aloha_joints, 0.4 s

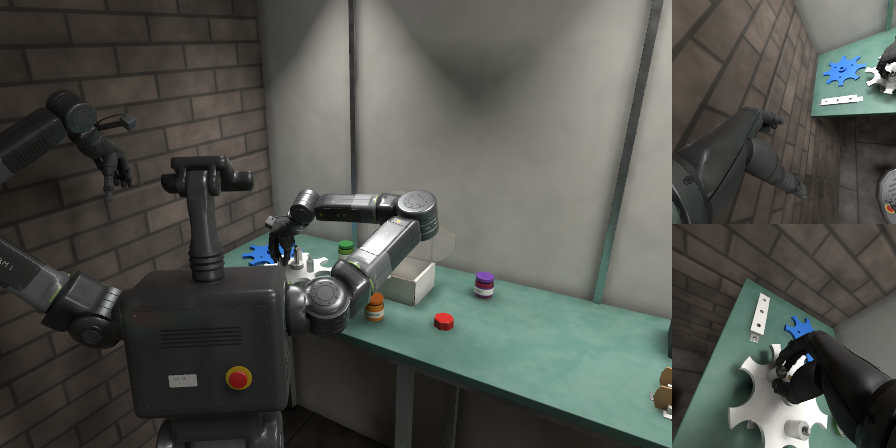R joints 127 47 -107 117 -92 52 -144, 480 -101 93, 2 3 -100, 79 61 4, 18, tips 16 30 124, 24 64 125, 7 62 126, -10 43 56, -22 41 51. L joints 20 133 43 105 129 -88 40, 317 256 375, 0 0 -100, -100 0 0, 96, tips 15 12 123, 21 -106 124, 4 -106 125, -13 -107 122, -28 -104 102. Torso joints 196. Base. Camera -767 -219 687, 93 -3 -36, -5 -100 -3
[0.342, 2.327, 0.749, 1.827, 2.255, -1.539, 0.692, 1.00, 0.015, 0.012, 0.123, 0.021, -0.106, 0.124, 0.004, -0.106, 0.125, -0.013, -0.107, 0.122, -0.028, -0.104, 0.102, 2.219, 0.826, -1.862, 2.036, -1.605, 0.912, -2.508, 0.19, 0.016, 0.030, 0.124, 0.024, 0.064, 0.125, 0.007, 0.062, 0.126, -0.010, 0.043, 0.056, -0.022, 0.041, 0.051, 0.196, 0.000, 0.000, 0.000]

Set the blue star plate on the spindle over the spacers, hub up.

[0.342, 2.327, 0.749, 1.827, 2.255, -1.539, 0.692, 1.00, 0.015, 0.012, 0.123, 0.021, -0.106, 0.124, 0.004, -0.106, 0.125, -0.013, -0.107, 0.122, -0.028, -0.104, 0.102, 2.270, 0.766, -1.801, 1.914, -1.500, 1.004, -2.551, 0.49, 0.016, 0.015, 0.124, 0.024, 0.078, 0.125, 0.007, 0.078, 0.126, -0.010, 0.041, 0.061, -0.021, 0.040, 0.056, 0.196, 0.000, 0.000, 0.000]
